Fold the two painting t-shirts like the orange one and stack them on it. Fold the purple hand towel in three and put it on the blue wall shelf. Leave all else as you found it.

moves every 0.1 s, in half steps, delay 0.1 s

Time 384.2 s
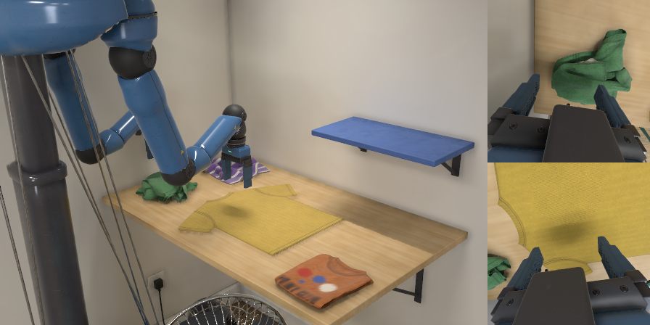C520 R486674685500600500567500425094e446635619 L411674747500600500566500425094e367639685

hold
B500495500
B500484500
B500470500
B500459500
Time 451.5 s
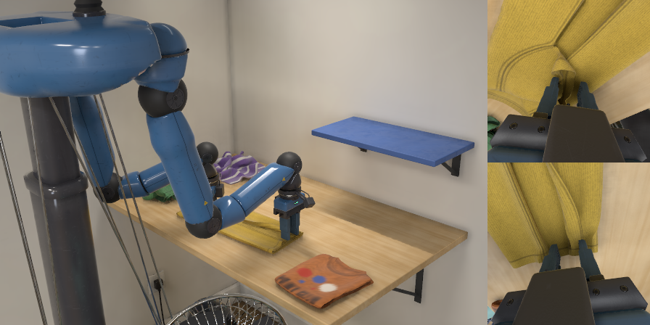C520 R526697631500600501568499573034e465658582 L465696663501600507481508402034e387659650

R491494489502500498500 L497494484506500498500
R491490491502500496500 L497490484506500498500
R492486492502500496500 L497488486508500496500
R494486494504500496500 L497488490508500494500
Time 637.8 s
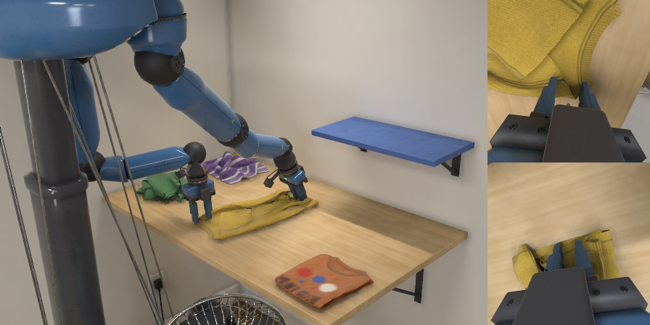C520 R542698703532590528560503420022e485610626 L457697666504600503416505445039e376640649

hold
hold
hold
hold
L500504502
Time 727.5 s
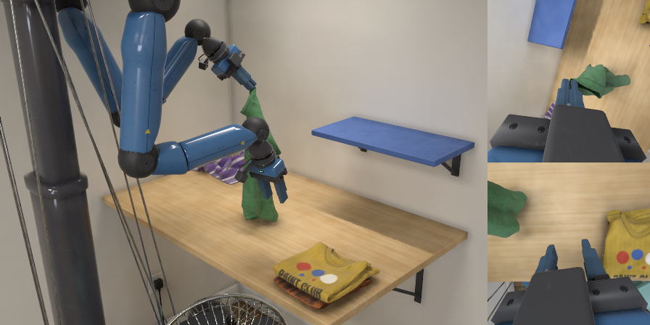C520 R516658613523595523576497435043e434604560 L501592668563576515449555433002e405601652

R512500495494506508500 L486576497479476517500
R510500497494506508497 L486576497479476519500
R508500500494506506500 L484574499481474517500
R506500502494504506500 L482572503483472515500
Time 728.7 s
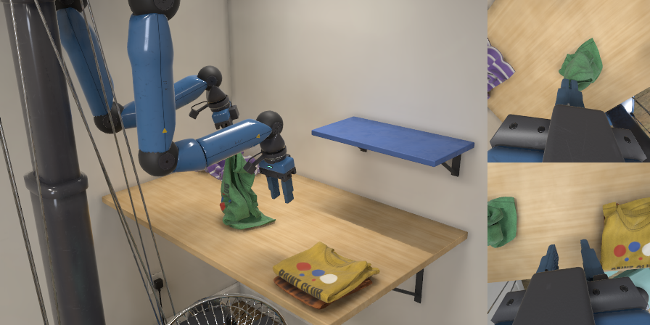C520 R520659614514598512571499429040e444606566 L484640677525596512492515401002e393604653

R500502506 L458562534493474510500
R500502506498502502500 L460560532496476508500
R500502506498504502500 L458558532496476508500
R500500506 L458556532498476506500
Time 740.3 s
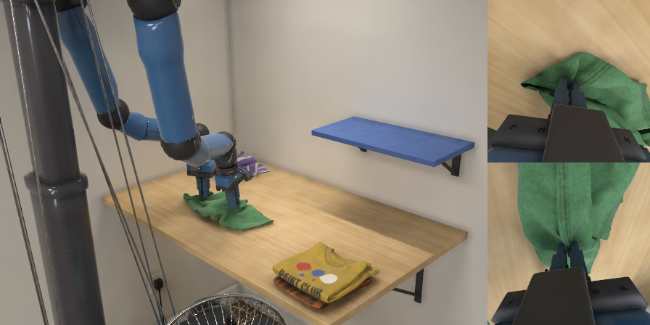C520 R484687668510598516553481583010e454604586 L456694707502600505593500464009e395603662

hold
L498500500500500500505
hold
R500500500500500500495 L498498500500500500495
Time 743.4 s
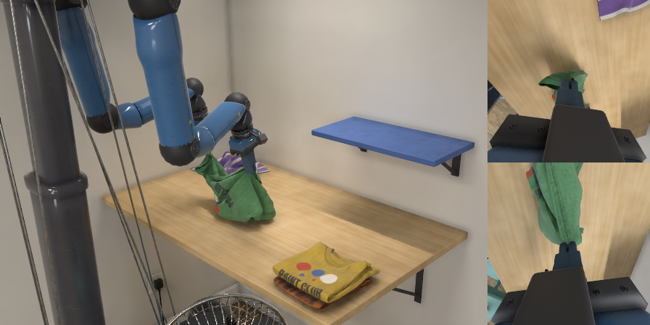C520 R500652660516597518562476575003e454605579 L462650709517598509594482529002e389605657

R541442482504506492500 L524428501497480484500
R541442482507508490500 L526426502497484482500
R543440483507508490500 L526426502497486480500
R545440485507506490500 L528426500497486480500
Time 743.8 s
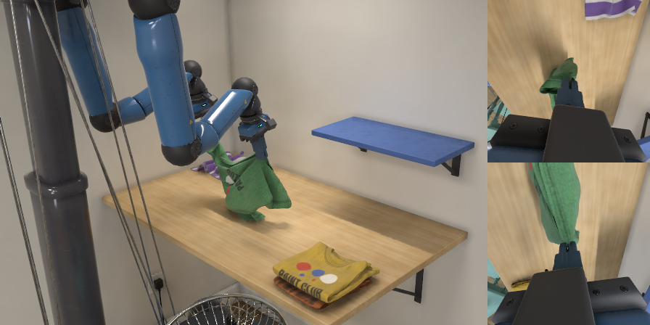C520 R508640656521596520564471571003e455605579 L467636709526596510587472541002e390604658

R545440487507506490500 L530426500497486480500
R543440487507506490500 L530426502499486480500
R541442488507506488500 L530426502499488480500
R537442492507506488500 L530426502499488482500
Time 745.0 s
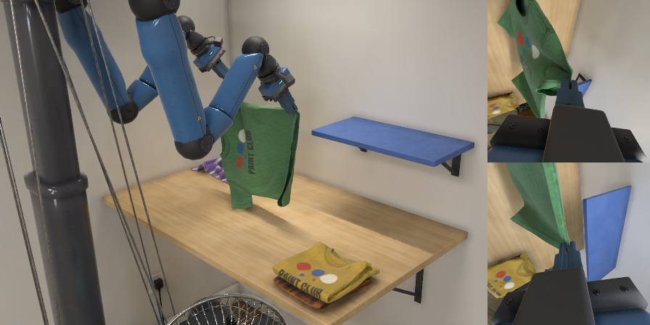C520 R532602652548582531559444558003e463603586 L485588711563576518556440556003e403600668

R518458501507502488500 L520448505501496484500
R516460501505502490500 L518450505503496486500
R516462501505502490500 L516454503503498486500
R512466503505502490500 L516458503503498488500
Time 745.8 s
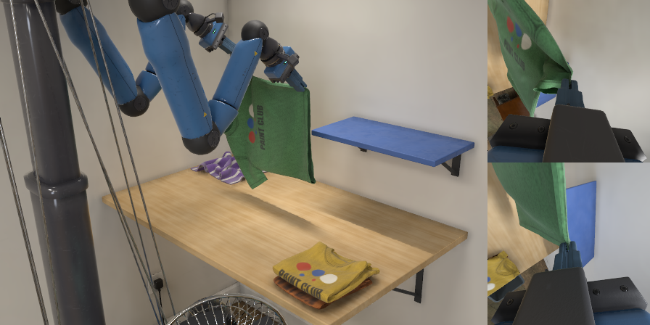C520 R538586653559572536552432552003e467601590 L493569713575562522542429557003e410596672

hold
hold
hold
hold
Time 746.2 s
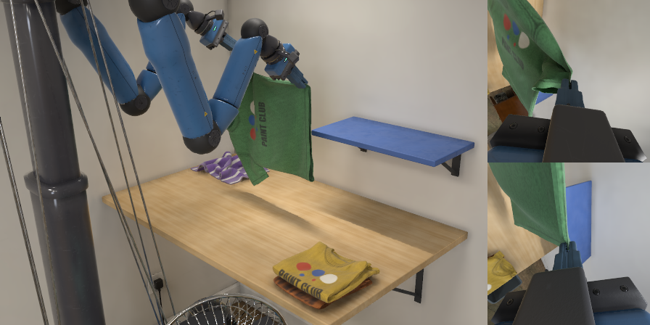C520 R539585653559572537551431552003e467601590 L493568713576561522541428556003e410596672

hold
hold
hold
hold
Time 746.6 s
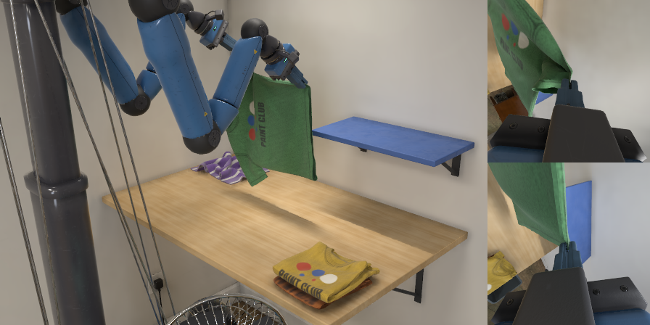C520 R539585653559572537551431552003e467601590 L493568713576561522541428556003e410596672

hold
hold
hold
hold
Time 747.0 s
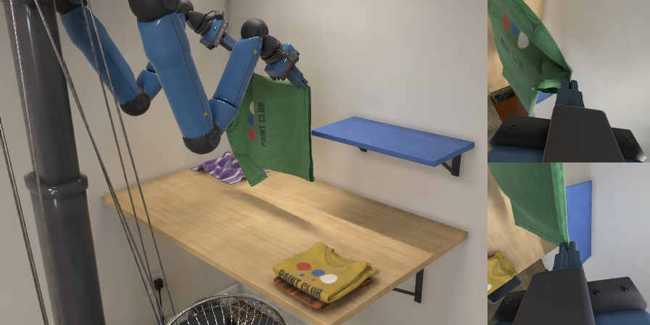C520 R539585652559572537551431552003e467601590 L493568713576561522541428556003e410596672

hold
hold
hold
hold
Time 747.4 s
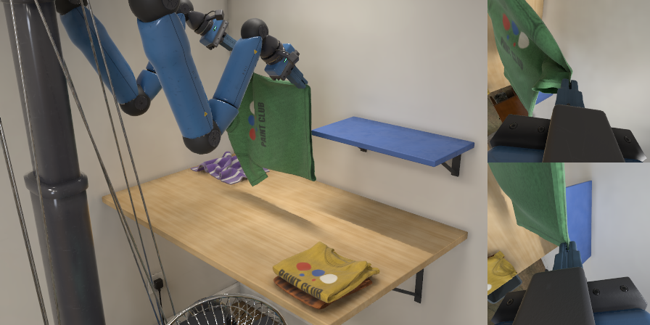C520 R539585653559572537551431552003e467601590 L493568713576561522541428556003e410596672

hold
hold
R504500506 L511498511
R509500511 L525498522
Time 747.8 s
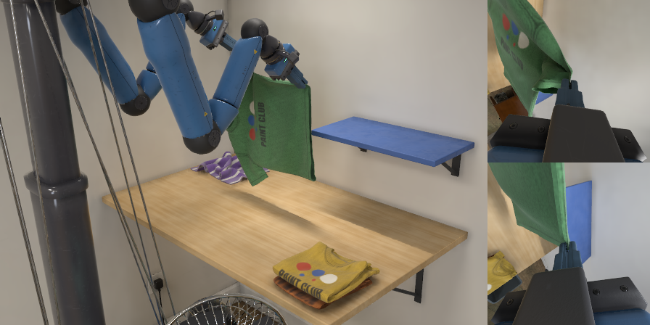C520 R539585653559572537551431552003e468601590 L494568714576561522541428556003e411596673

R511500513 L530500526
R513500513 L530502526
R513500513500500500500 L529500524500498498500
R511500511 L529500524
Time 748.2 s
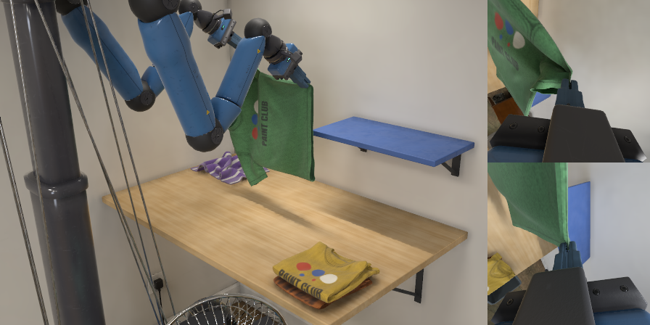C520 R541586656559572537551431552003e469600591 L500568719576561522542428556003e414594675

R509502511 L527498522
R509502511 L525498522
R511502511 L527500522500500498500
R511504511 L525502522
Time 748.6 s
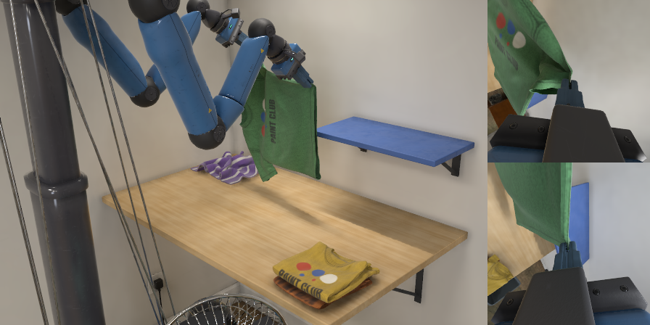C520 R544586658559572536551432552003e471599594 L507568725576561523541428556003e418590679

R509506511 L523502519502500498500
R509506509 L521502517
R509506509 L519502513
R508506508 L517502513500500498500
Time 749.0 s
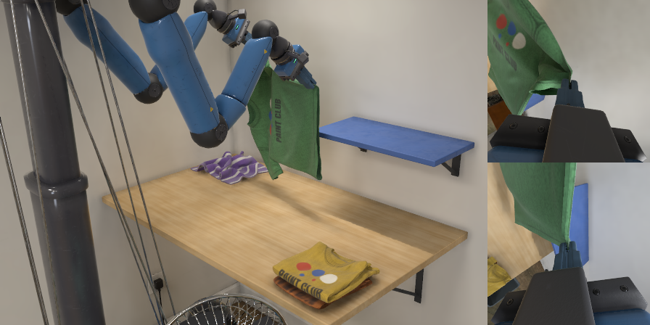C520 R546588661559572536551432552003e472599595 L512569729576560523540428556003e420588681

R506508506 L515502511
R506510506 L511504511
R506510504 L510504507500500498500
R504510504 L506506504
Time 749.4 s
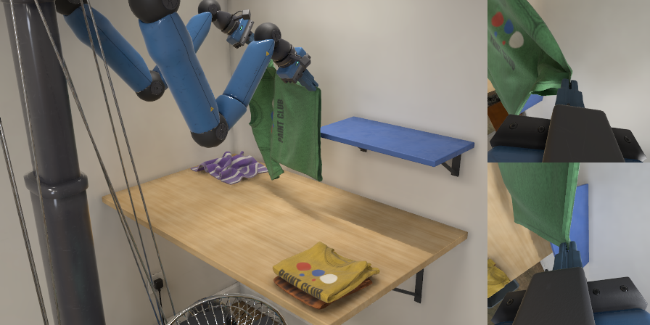C520 R548590662559572536551432552003e472599595 L515570731577559523540427556003e421587682

R502514502500500502500 L502508500
R500520500498500504500 L498514498500500502500
R500528498498500504500 L494524496500500504500
R500536500498500504500 L492534494500498506500
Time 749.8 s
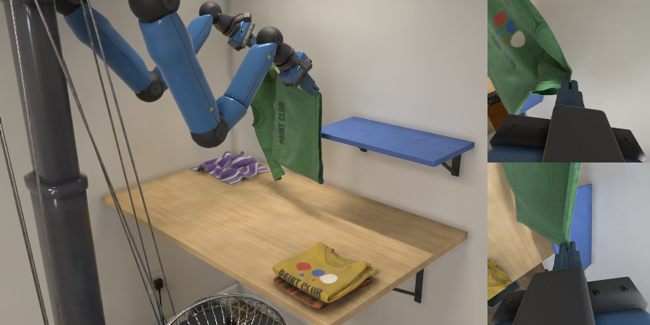C520 R548595663558574535553433553003e471599594 L515574731576561522541428556003e420588681

R500542500496500506500 L489538489500498506500
R498544498496500506500 L487540487498500506500
R498540496498500506500 L481538485498500508500
R496534494498500506500 L475532482497500510500
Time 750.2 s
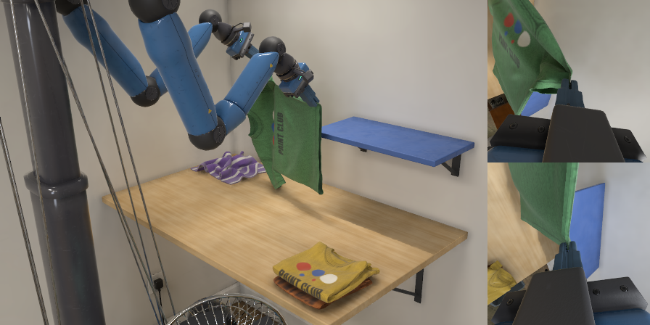C520 R548604662554577533555437555003e470600592 L512582728573565522544431557003e417592678

R495532490496500508500 L466530474497500512500
R493532488496500508500 L458530469497500512500
R491532485496500508500 L454530467495500512500
R489534485496500508500 L454530465495500512500
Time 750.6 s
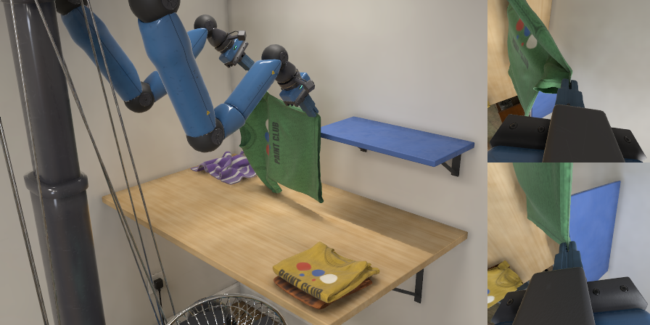C520 R547612660550581531559442557003e469601590 L503589722567571520550436559003e412595673

R487534485496500508500 L456534465497500512500
R485536485496500508500 L460538466497500512500
R481540483494500508500 L462540466495500512500
R481538483496500506500 L466538470495500510500
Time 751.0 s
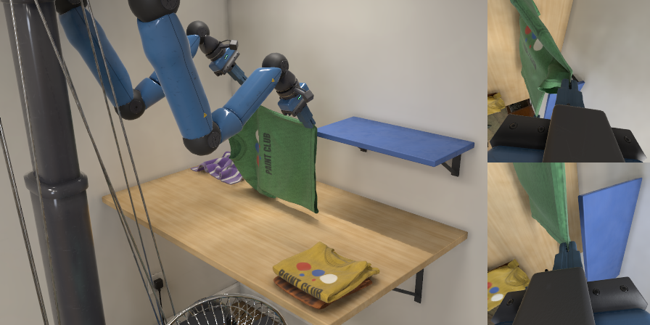C520 R544620657545585528562448559003e467602587 L495597714561577518555442561003e405599668

R487522489498500504500 L477524481498500508500
hold
L500500500
hold
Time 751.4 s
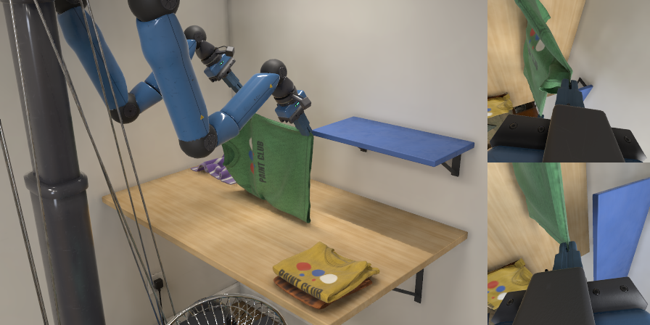C520 R542623655543586527563450559003e465602586 L492600712558579518557445561003e403600666

hold
R500500500
R492510494498502502500 L491510491500500502500
R483528485498502506500 L475528478498500506500
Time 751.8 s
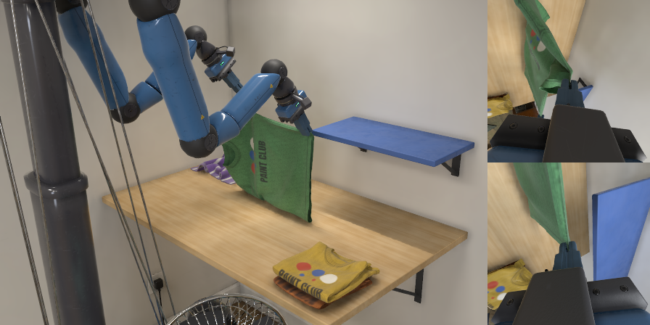C520 R542624655543586526563451559003e465603586 L491602711558580517557445561003e402601665

R473540478496500508500 L464540470497500510500
R470544474496500508500 L462546466497500512500
R470544472496500508500 L462546466495500514500
R470546472496500508500 L462548466495500512500
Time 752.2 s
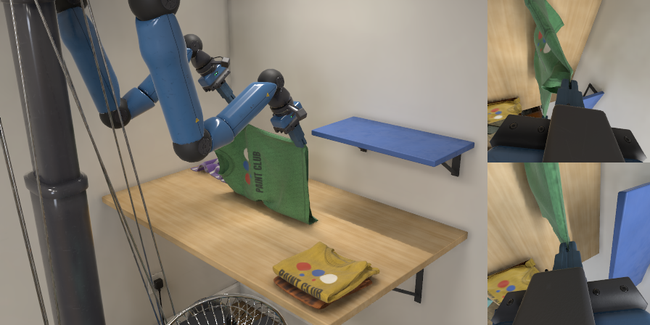C520 R536633650538590523566456561003e460604581 L483611704551585515561452563003e395603660

R470546474496500508500 L462548466497500510500
R470546472496500506500 L462548468497500510500
R468546470496500506500 L462548470497500510500
R464546470496500508500 L462548468497500510500
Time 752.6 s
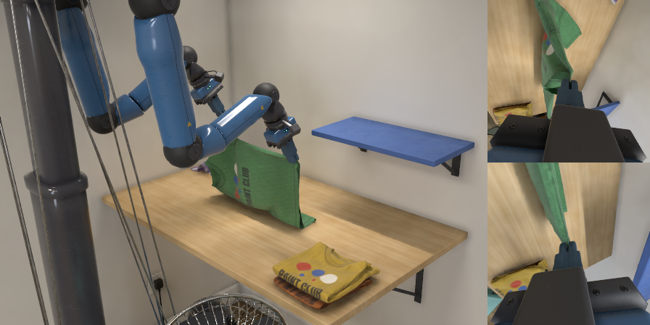C520 R529644643534592520568461562003e455605575 L475622697544589514565458564003e386605654

R464546468496500508500 L464548466497500510500
R464548468496500506500 L464548468497500510500
R464548468496500506500 L462550468495500510500
R462548468496500506500 L462550468496500508500
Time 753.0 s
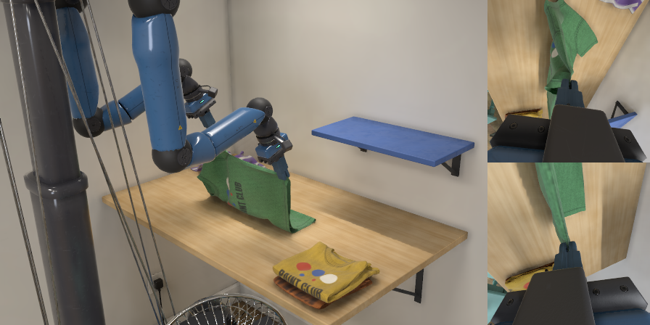C520 R521654636529594517570467563003e449606569 L467633690538592512567464564003e377606649

R464546468498500506500 L464548468498500508500
R464544470498500506500 L464546468498502508500
R464542470496500506500 L464546468498502508500
R466544470496500506500 L462546468498500506500
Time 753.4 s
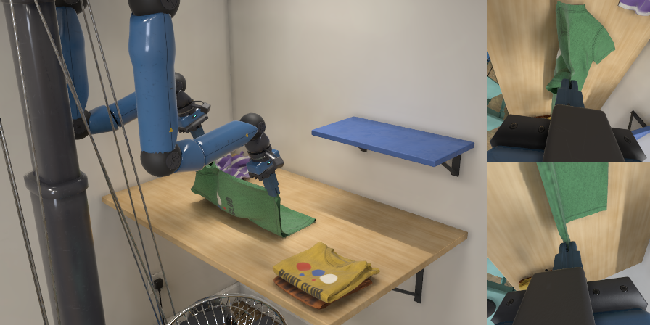C520 R513664629525596515571471564003e443606563 L459644683533594510570469565002e368605645

R468544470498500506500 L462546468498500506500
R468542470498500504500 L462546468498500506500
R468542470498500504500 L464544468498500506500
R468542472498500504500 L464542468498500506500
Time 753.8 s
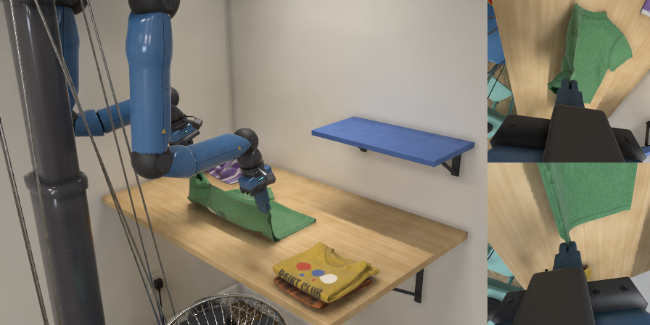C520 R506674623522597513572475565003e439605558 L451654675529595508571473565002e359604642

R468538474498500504500 L464542470500500506500
R470534474498500504500 L466540472500500506500
R472532474498500504500 L468536472498500506500
R473530476498500504500 L470532472
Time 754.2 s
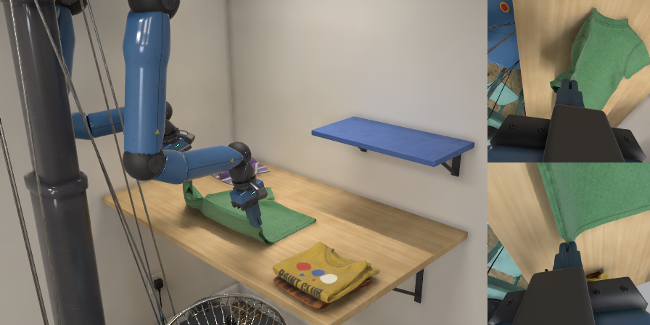C520 R499682617519597512573478565003e435604554 L443663669524597508572477565002e352602642

R475526478498500504500 L472530474498500504500
R477524481498500504500 L471526476498500504500
R479522483 L473524478498500504500
R481520483498500502500 L475522478500500504500
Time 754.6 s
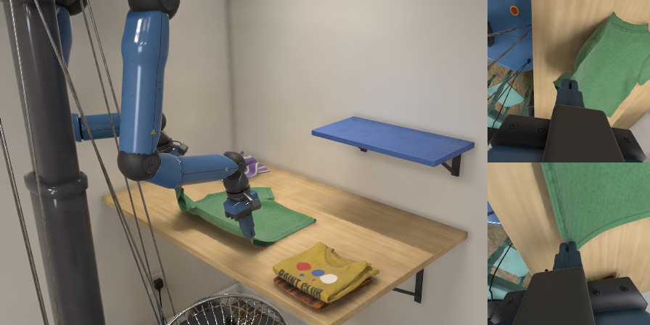C520 R494688613517598510573481565003e433603552 L437669664522597506573480566002e347601642

R481518483 L477520479500500504500
R483516485500500502500 L479520481498500504500
R485512487500500502500 L479518483
R485512487498500502500 L479516483498500502500
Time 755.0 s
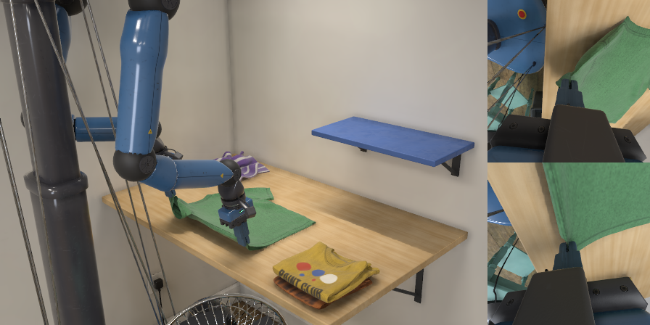C520 R490691609516598510573482565003e431602550 L432673659519598506573482566002e344599644

R489510489498500502500 L485510487500500502500
R494504494 L494504496500500502500
hold
L500500500
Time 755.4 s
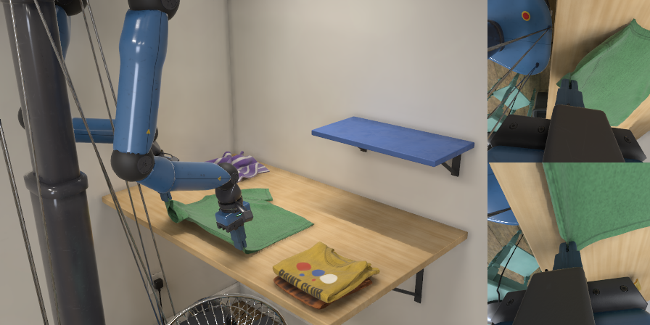C520 R489693608515599509574483566003e430602549 L431675658518598505573483566002e342599645

hold
R502498502 L502498502
R504496504 L508494506500498502500
R504494504498500502500 L515492511498496502500
R506494504498500504500 L519492513498496502500
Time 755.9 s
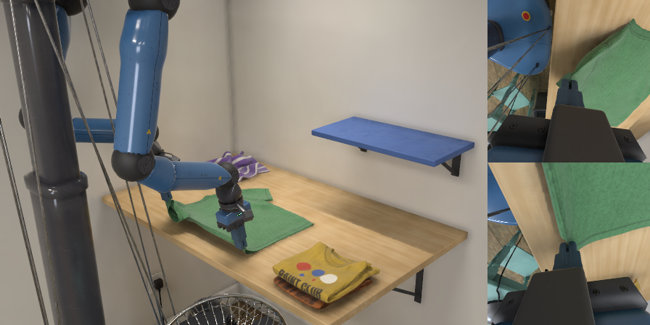C520 R489692608515599509574483566003e431602550 L432674659518598505573483567002e345600644

R508494506498500504500 L521492517498496504500
R509492509498500504500 L523492519500496504500
R509492509498500504500 L525492522500496504500
R511492509498500504500 L527494522498494504500
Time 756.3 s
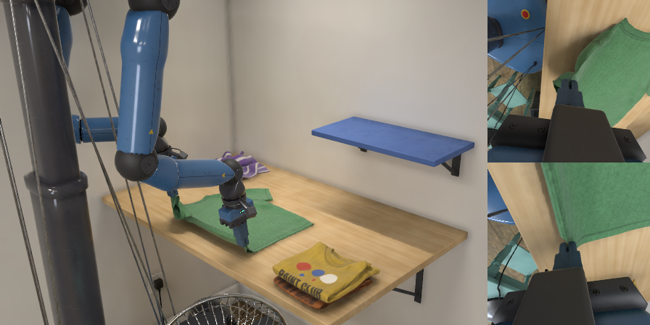C520 R491691610512599507574486566003e433603552 L436673663515599505571486569002e351602643

R511494511498500504500 L529494524498494506500
R515494513498500504500 L530496526498494506500
R515496513496500506500 L534498528498490504500
R517498515496500506500 L536502528498488504500
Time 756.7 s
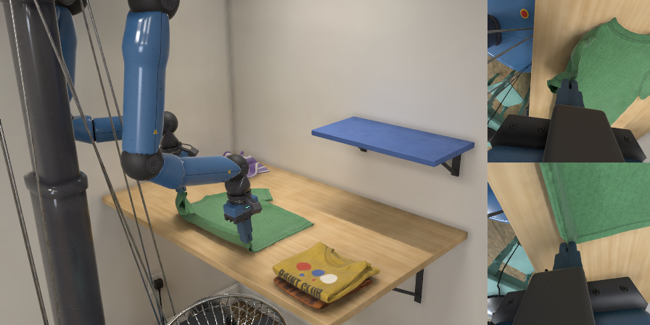C520 R494689612509599505574490566003e436604556 L443672668512599503568490573002e361604644

R519498517498500506500 L538504530498488506500
R521498517498500506500 L540506530498486506500
R521498517496500506500 L540506530498484506500
R521498517496500508500 L538508530498486506500
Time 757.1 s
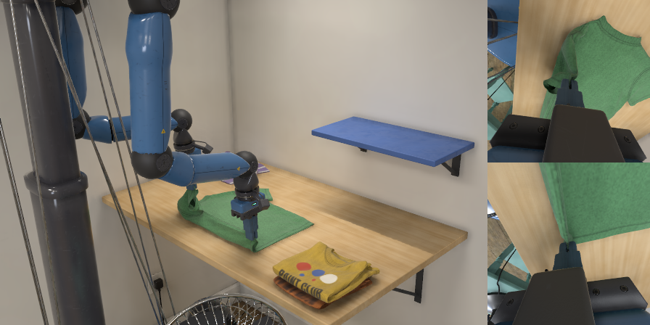C520 R498689616505600503575495566003e442606562 L451673675507600502560494579002e374606648

R519498517496500508500 L538510532498484504500
R519502517496500506500 L538514530498484504500
R517504515496500504500 L538518528496482504500
R515506513498500504500 L536522528496482506500
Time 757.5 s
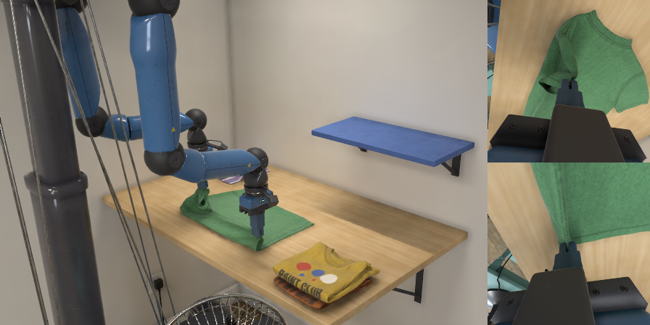C520 R503689620500600500575500566003e448606568 L460676682503600501551498586002e386605653

R515510513498500504500 L534526528498484506500
R515512513496500504500 L530528526498484504500
R513510513496500504500 L529528524496484504500
R511508511 L527526522496484504500
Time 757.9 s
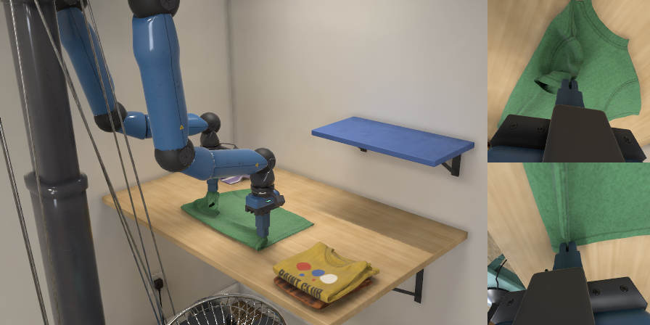C520 R506692623497600497575504566003e454606573 L467682688499600498539502592002e398603658

R509508509498500502500 L523526519498486502500
R509508509498500502500 L519524515498488500500
R508508506498500502500 L519524513498490500500
R508506506498500502500 L517522513498492500500
